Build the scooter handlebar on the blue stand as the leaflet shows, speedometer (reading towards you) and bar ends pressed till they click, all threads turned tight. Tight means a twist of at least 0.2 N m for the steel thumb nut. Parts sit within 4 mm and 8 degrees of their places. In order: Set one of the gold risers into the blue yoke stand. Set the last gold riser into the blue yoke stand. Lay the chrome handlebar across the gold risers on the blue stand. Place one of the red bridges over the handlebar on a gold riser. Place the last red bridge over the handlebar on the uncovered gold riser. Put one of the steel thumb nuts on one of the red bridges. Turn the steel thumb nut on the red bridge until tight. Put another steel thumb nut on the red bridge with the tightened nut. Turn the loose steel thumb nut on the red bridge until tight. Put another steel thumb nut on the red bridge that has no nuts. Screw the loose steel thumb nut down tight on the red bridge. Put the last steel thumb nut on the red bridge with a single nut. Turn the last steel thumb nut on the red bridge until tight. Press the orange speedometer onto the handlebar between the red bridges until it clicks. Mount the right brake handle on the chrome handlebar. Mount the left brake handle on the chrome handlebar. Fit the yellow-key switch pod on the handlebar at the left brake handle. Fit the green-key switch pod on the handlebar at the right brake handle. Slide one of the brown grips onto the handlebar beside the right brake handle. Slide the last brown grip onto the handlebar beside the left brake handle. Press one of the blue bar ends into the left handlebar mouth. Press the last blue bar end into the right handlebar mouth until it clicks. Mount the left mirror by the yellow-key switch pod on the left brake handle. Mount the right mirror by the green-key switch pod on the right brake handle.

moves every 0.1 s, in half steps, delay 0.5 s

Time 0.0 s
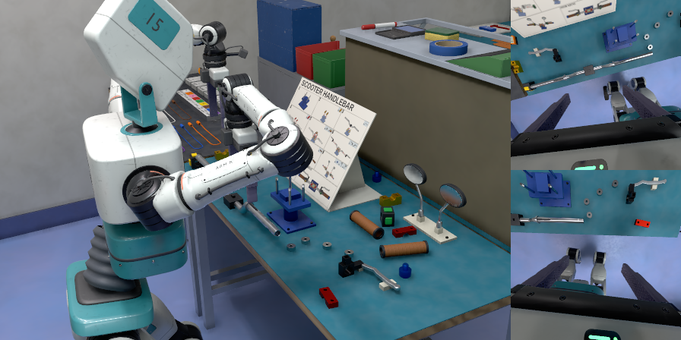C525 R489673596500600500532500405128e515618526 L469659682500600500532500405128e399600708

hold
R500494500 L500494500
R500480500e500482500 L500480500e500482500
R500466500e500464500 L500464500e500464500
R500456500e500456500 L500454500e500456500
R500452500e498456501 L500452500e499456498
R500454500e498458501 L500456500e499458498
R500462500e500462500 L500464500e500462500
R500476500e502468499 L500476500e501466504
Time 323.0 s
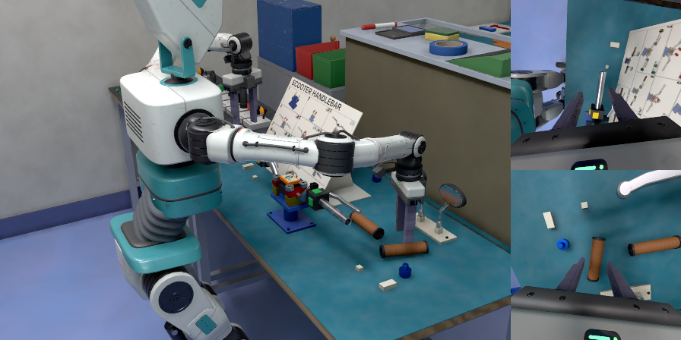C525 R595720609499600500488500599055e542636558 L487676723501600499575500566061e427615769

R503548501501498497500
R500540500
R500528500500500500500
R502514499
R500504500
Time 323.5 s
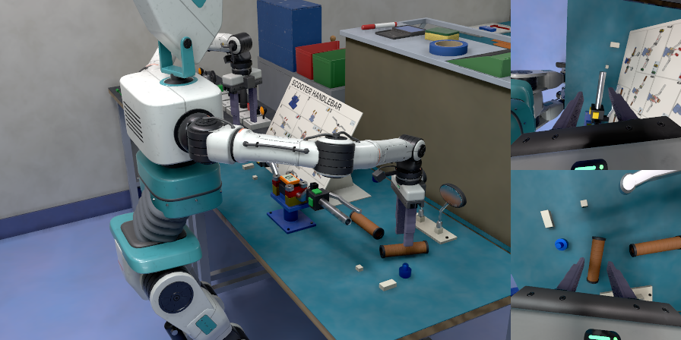C525 R595724609499600500488500599055e543638560 L487676723501600499575500566061e427615769

hold
R500500500500500500460
R500500500500500500460
R500500500500500500460
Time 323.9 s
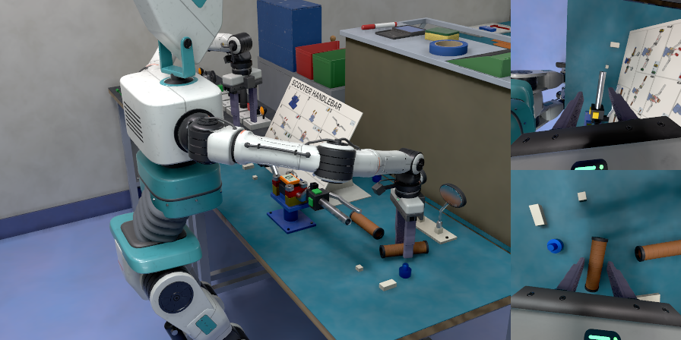C525 R596732609500600500487500599055e543641561 L487676723501600499575500566061e427615769

R500500500500500500460
R500500500500500500490
R500500500500500500490
R500496500500500500490
R500478500
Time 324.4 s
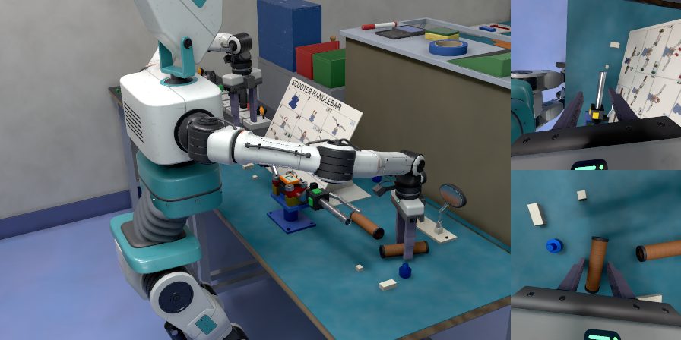C525 R596732609500600500487500599033e543641561 L487676723501600499575500566061e427615769

R500460500
R500454500
R500458500
R501476502
R500492500
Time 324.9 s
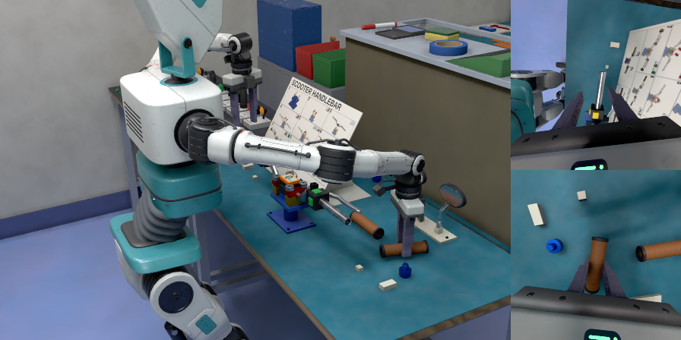C525 R596732609500600500487500599031e543641561 L487676723501600499575500566061e427615769

hold
hold
R494488496500486500500
R485476488500472500500
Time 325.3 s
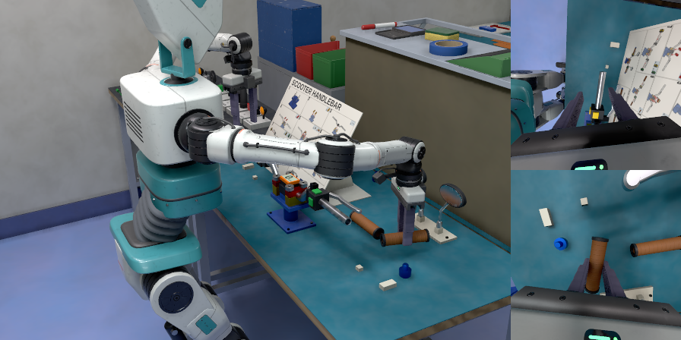C525 R596722609500600500487500599031e542638559 L487676723501600499575500566061e427615769

R477464474500456500500
R466460461500444500500
R458464449500438500500
R454470437500434500500e459486433
R453474433501434502500e452490432
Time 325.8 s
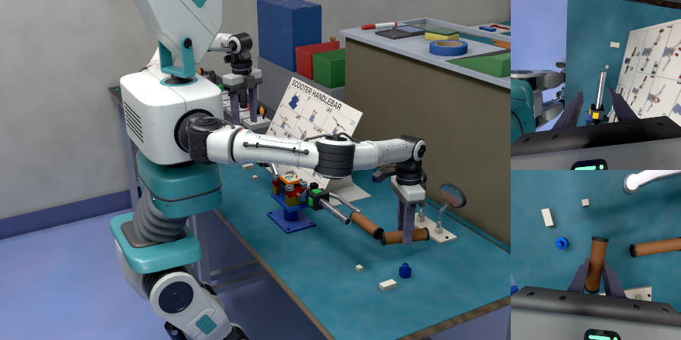C525 R595721608500600500483500599031e542637558 L487676723501600499575500566061e427615769

R453474433499434503500e450496437
R456472437498434501500e450500443
R458470442501434502500e450500449
R462468449501434502500
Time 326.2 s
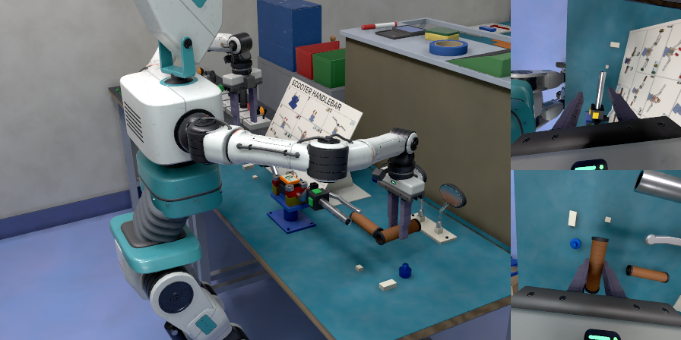C525 R587713598501600500440500580031e534633542 L487676723501600499575500566061e427615769

R467466456498434501500
R467470463498434501500
R467476471500434500500
R467484482501438502500
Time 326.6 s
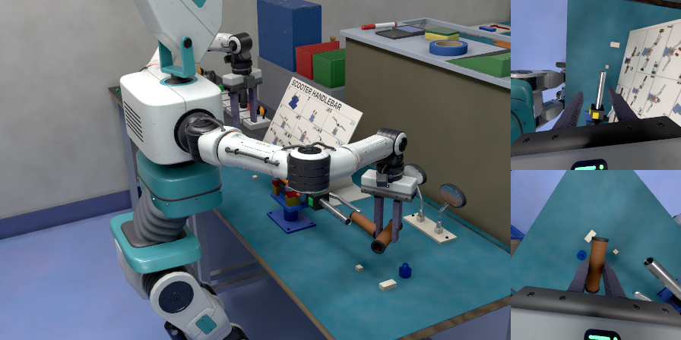C525 R577706584501600501409501541031e522633529 L487676723501600499575500566061e427614769

R468492492499446503500
R475504506498464501500
R482510516500482500500
R490508514
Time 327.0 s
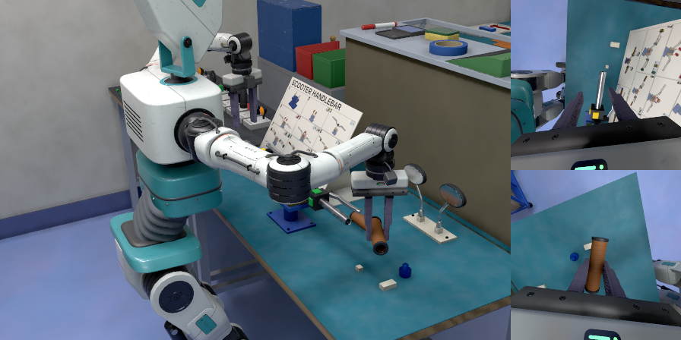C525 R570700576501600501400501497031e515633523 L487676723501600499575500566061e427614769

R496502506501498502500
hold
hold
R500500500
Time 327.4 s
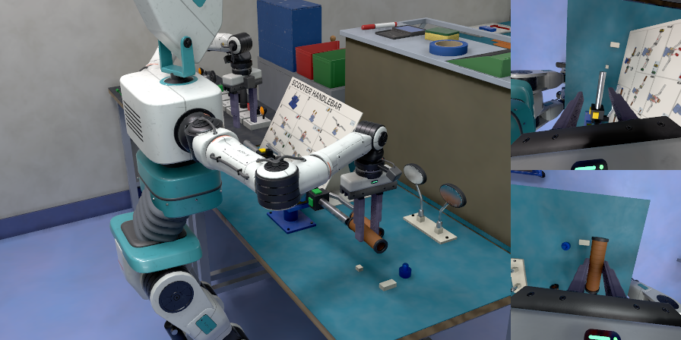C525 R563699574500600501409500458031e510634520 L487676723501600499575500566061e427614769

hold
hold
R499500503499500498500
R498500507
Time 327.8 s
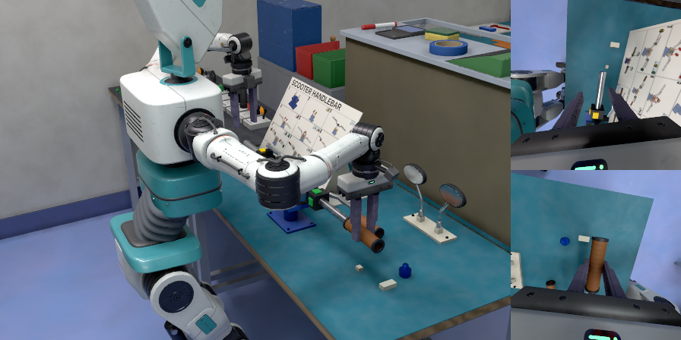C525 R562699575499600501410500456031e510634520 L487676723501600499575500566061e427614769

R499500509
R497500511
R496500512
R494500513
R503500495
hold
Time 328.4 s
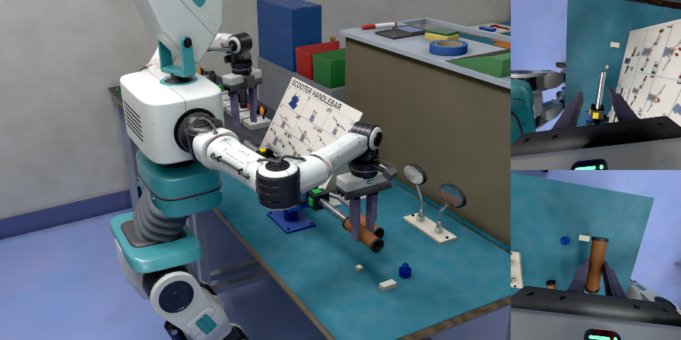C525 R562700576500600501410501456031e511634520 L487676723501600499575500566061e427614769

hold
hold
hold
hold
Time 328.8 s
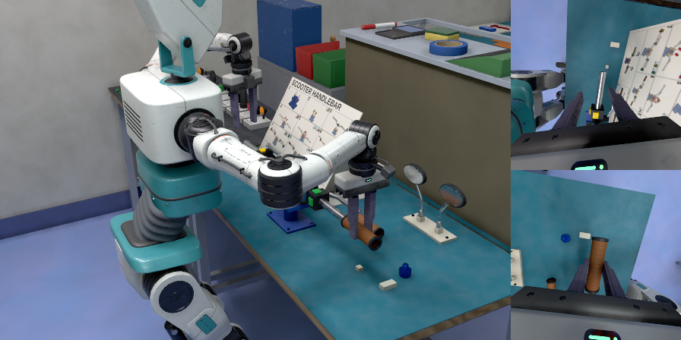C525 R561699578500600501410500456031e512634521 L487676723501600499575500566061e427614769

R501500502
R503500503
hold
R500498500
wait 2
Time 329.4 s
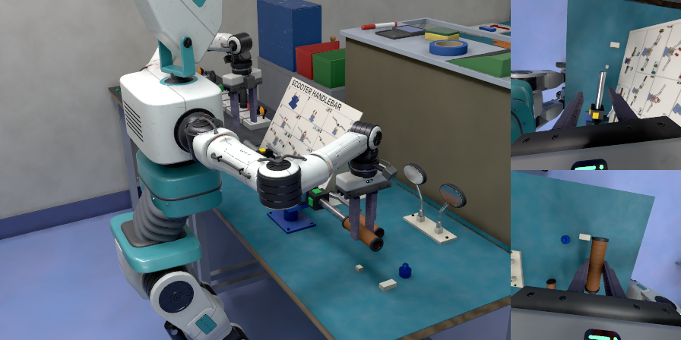C525 R562699577500600501410500456031e511634521 L487676723501600499575500566061e427614769

R498500501
R498502501
hold
R500502500
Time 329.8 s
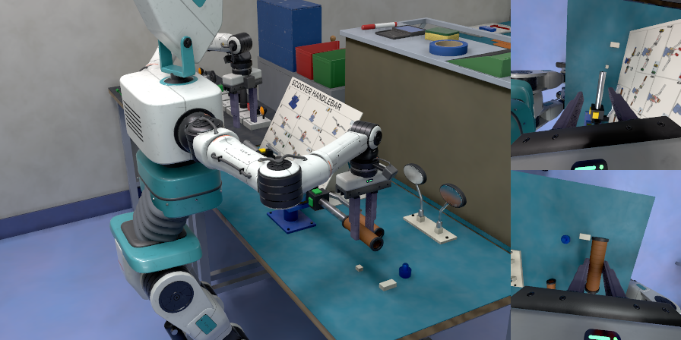C525 R562699577500600501410501456031e511634521 L487676723501600499575500566061e427614769

R502502499
R503502501
hold
R503500501
R501500502
R499500503
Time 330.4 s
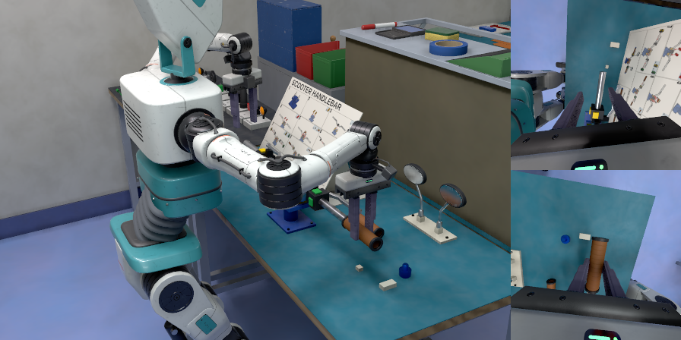C525 R561700577500600501410501456031e511634521 L487676723501600499575500566061e427614769

R499500503
hold
hold
R499500503
R497500505
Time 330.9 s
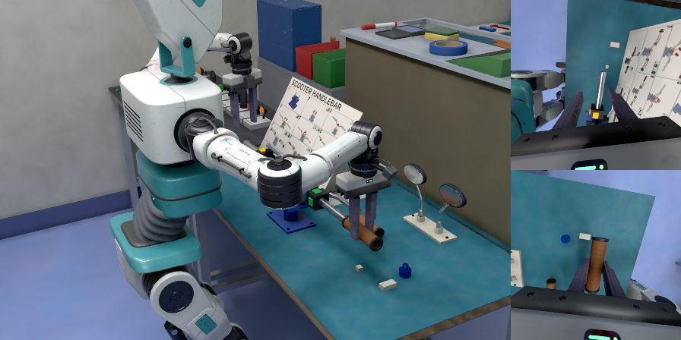C525 R561699578500600501410500456031e511634521 L487676723501600499575500566061e427614769

R498500507
hold
hold
R500500500
hold
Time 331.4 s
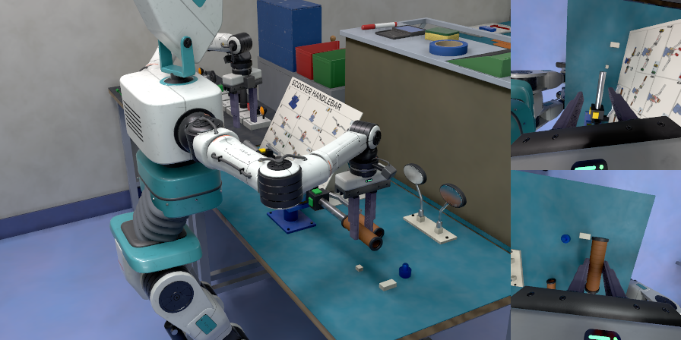C525 R561699578500600501410501456031e512634521 L487676723501600499575500566061e427614769

R495500510
R487500525
R480500542
R474500555
R471502560
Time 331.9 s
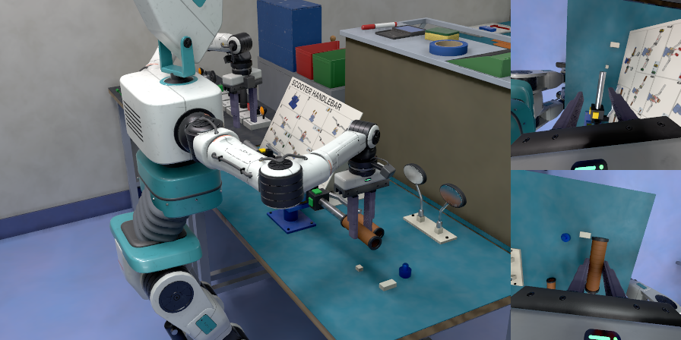C525 R561699579500600501410500456031e512634521 L487676723501600499575500566061e427614769

R470502563
R471502560
R473502557501500502500
R478502547
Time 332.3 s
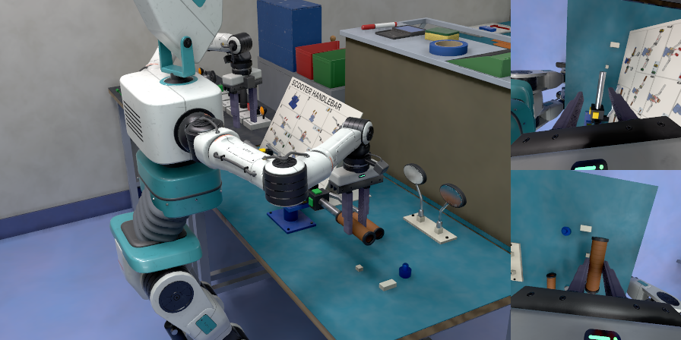C525 R557699587500600501410501456031e516633524 L487676723501600499575500566061e427614769

R485502532
R490502520e510494511
R493502517e507492508
R496502512
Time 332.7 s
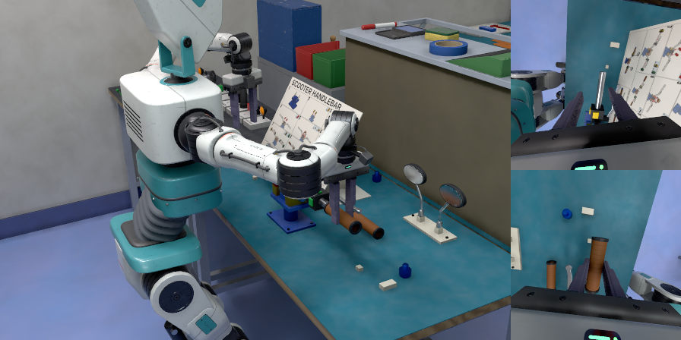C525 R551699599500600500410500456031e521633529 L487676723501600499575500566061e427614769

hold
R497502505
hold
hold
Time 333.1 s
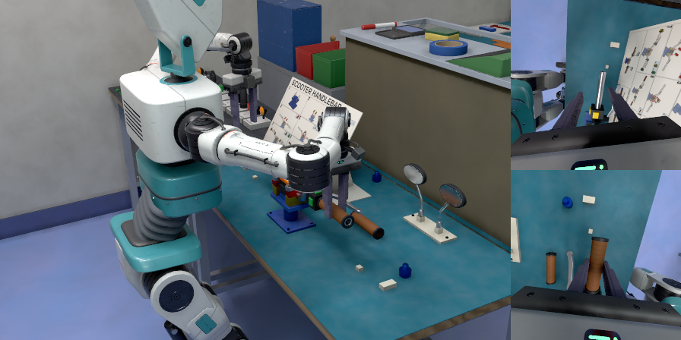C525 R548699606500600500410500456031e526632533 L487676723501600499575500566061e427614769

R500500500500500500500
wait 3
R500500500
hold
hold
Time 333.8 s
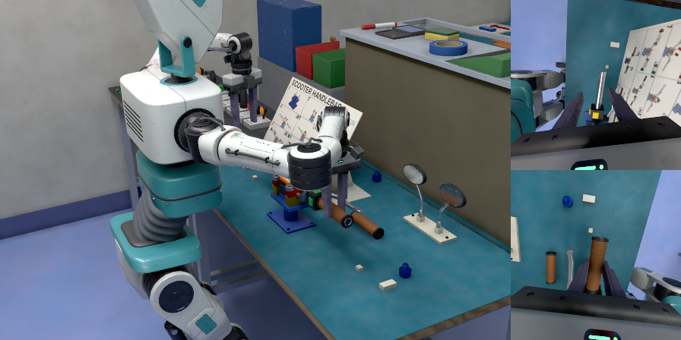C525 R548699606500600500410500457031e527631534 L487676723501600499575500566061e426614769

hold
R500500500500500500518
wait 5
R500496500 L503500497500500500494
R499480503503500501500 L518498486499502498500
R501462502503500501503 L539498472498502494500
R516444492 L559502455496504493500
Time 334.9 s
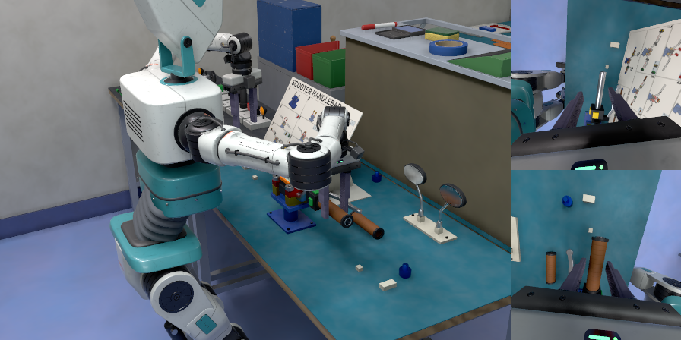C525 R548699606500600500410500457049e527631534 L487676723501600499575500566061e427614769

R535440478 L575506441494506489500
R557458462 L582512435493508485500
R572482451503502501500 L581518433493508485500e565498474
R576512450510508505500 L581522431491508486500e563500473
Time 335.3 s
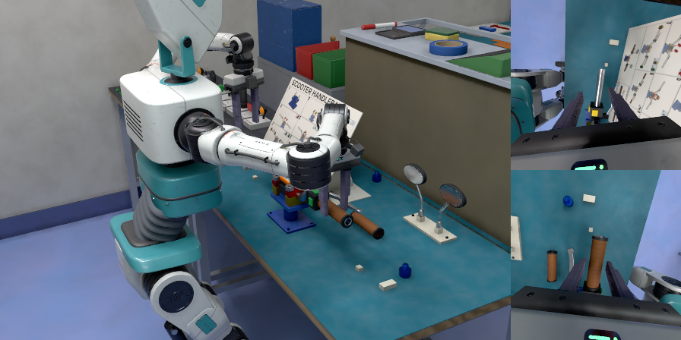C525 R547696606500600501410500456049e527631534 L490676721502600499576499565055e428614769

R571536453520516508500 L580524429491508484500
R559556462531524511500 L577526428491508484500
R549568469542528511500 L577526428490508482500
R547574470546530510500 L577524426488510483500
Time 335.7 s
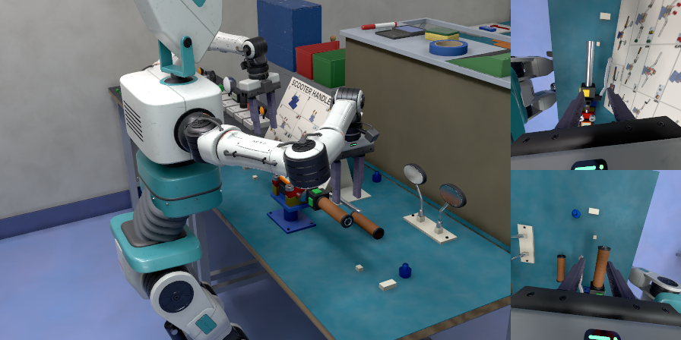C525 R559686599499600502410500457052e525629532 L508678706511599494579495561055e447612763

R546574468545532508500 L576522424488510483500
R548570465544530506500 L576524424487510481500e546522466
R546568462541528503500 L574524425487510479500
R545564458536526501500 L572526426485512480500
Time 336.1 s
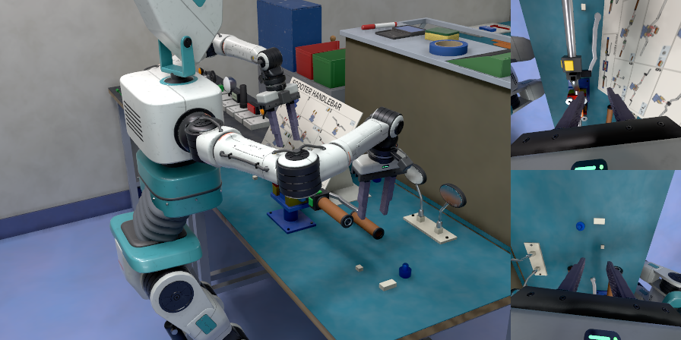C525 R573697590492596525404499472052e519633527 L525684690521597486582490557055e461615756

R541556459531522498500 L572532426483512480500
R531542467522516497500 L570542431483512480500
R518528477514510498500 L566552438483512480500
R507512489 L561566450486510482500
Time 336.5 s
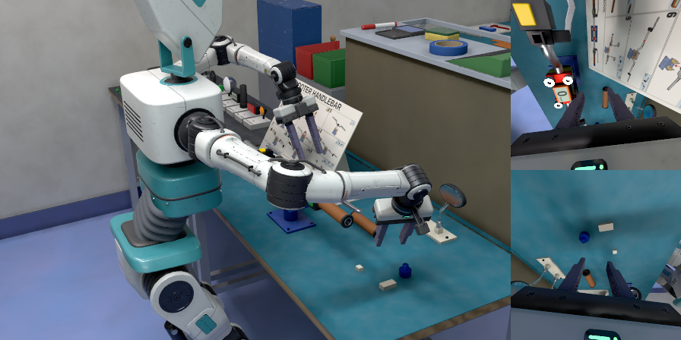C525 R582710583495584554400499492052e516636524 L540689675530593477584486552055e470619749

L555576463487508485500
R501500502 L548582474489508487500
L541580484492506490500
R500500500 L530562490496502493500
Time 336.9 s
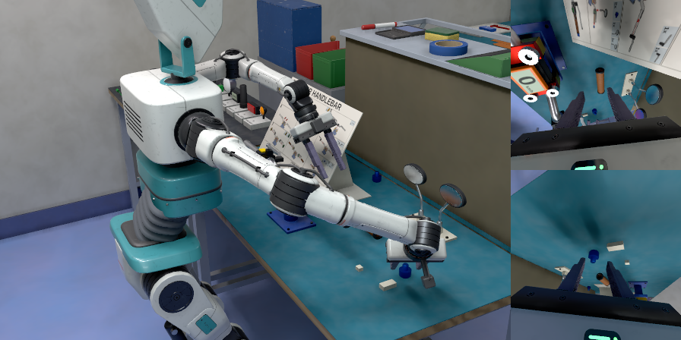C525 R590722575504571570400500506052e518641526 L555697659539584463587480546055e479629741

L520542496496500495500
L509522501
L503506501500500500500
L501500502
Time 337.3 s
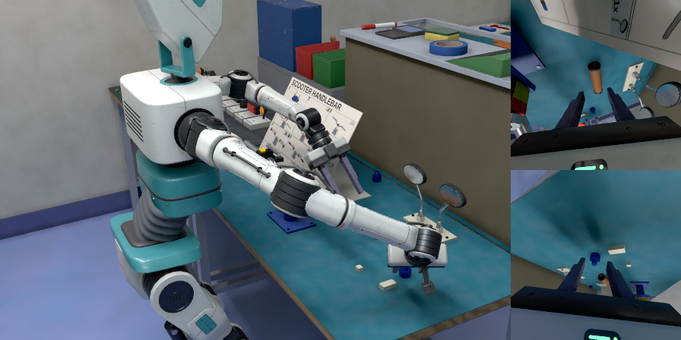C525 R590723574505570571400500507052e519643527 L568715651544576452587475542055e483649732

hold
hold
L508514493
L516528484
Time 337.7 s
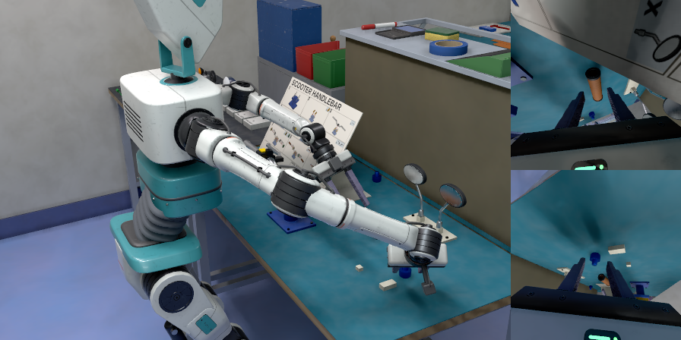C525 R590723574505570571400500507052e519643527 L570721650546574451587474542055e483653730

L520536477
L522536478
L517530482
L513520487
L506510494
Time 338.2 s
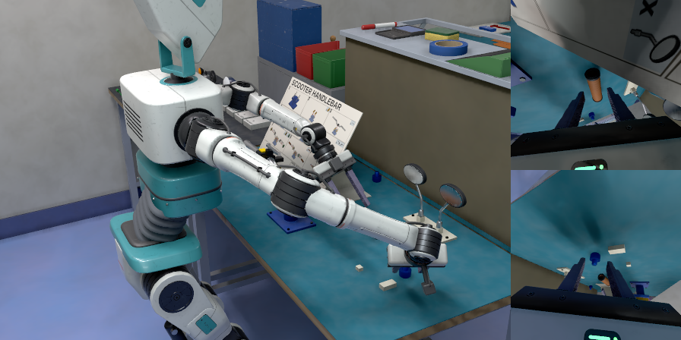C525 R590722574505570571400500507052e519643527 L572723649546574451587474542055e484655727

L503508497499500498460
L503508497499500498460
L503508497502500499460
hold
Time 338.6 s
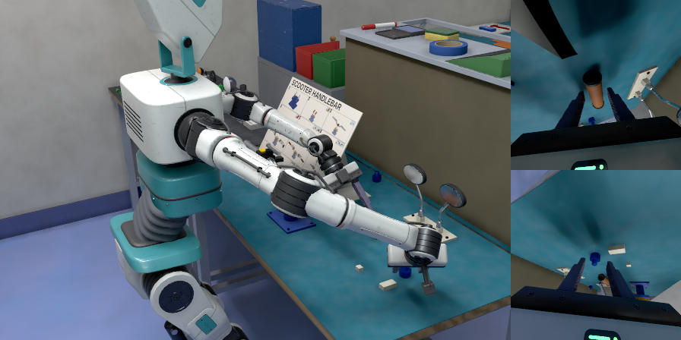C525 R590723574505570571400500507052e519643527 L575730645545574451587475542055e486659720

L504506499499498498460
L500504500499500498468
L500500500
L500484500
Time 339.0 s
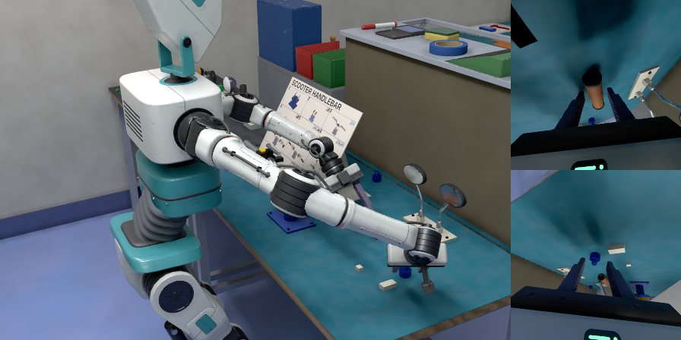C525 R590722574505570571400500507052e519643527 L576730644545574450587475541055e486660719

L500462500
L500452500
L500458500
L500474500
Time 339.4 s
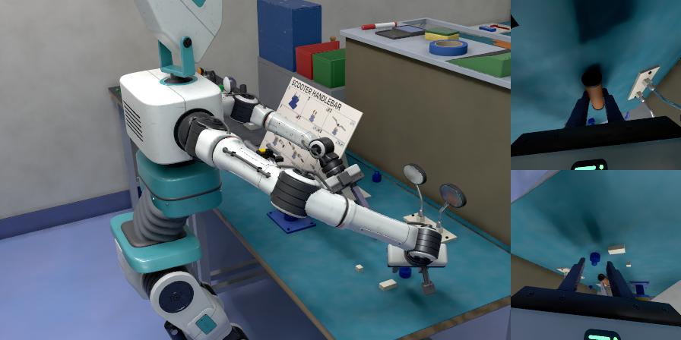C525 R590722574505570571400500507052e519643527 L576731644546574451587474541032e486660718

hold
hold
hold
L492480501
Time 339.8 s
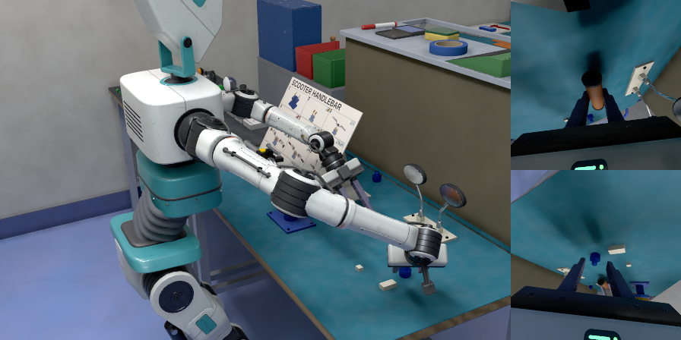C525 R590722574505570571400500507052e519643527 L576723644546574451587473541032e487655721

L482458504e501466523
L470436512499500503500e494450540
L460422519497500505500
L450420533497500505500
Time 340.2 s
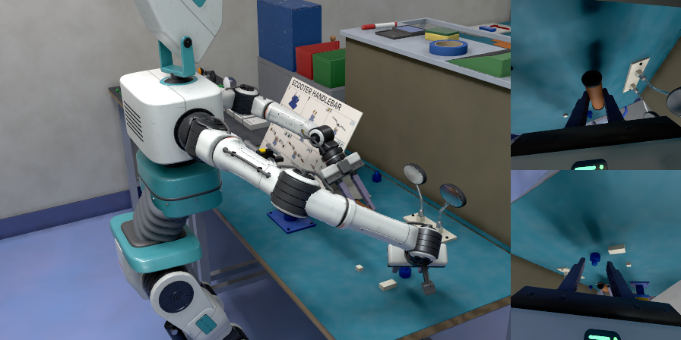C525 R590723574505570571400500507052e519643527 L576721644546574451587474541032e487654722

L441426545499500504500
L437440559497500505500
L436452567497500505500
L437464576497502505500
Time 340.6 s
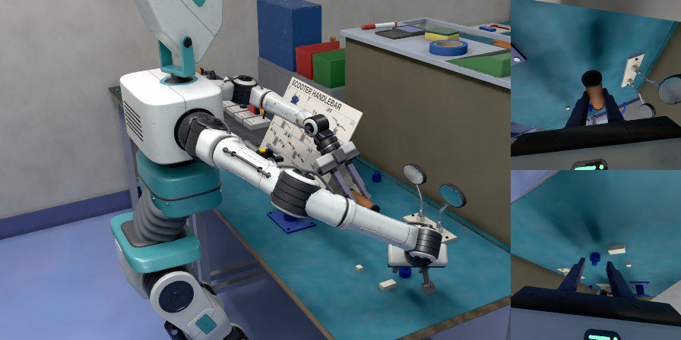C525 R590723574505570571400500507052e519643527 L570708647545574450587475542032e485645730

L438474580498502507500
L439478583
L440482585499500504500
L440484587497500505500e418496552
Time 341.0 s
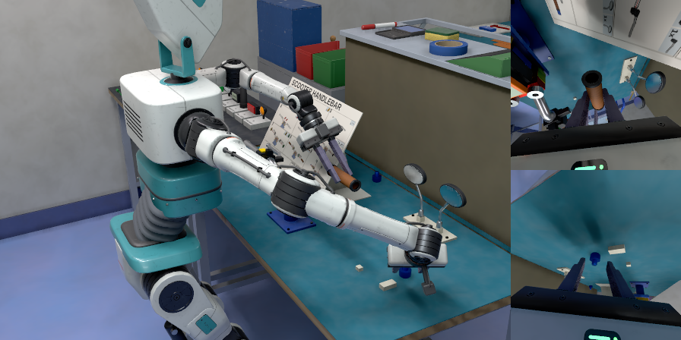C525 R590723574505570571400500507052e519643527 L558696657544575450588478543032e478638742

L441486589497500505500e418498544
L443488588497502505500e418500538
L443488588499502504500
L443486588499500504500
